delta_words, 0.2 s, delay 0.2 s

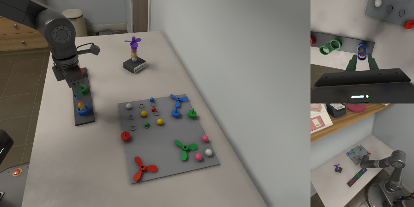R -244 462 481, 0 100 0, 55 0 -83, 33. Base. Camera 573, 3 72 69, 100 -5 0

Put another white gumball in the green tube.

R right 1 up 5 away 1 tipaway 0 B500500500
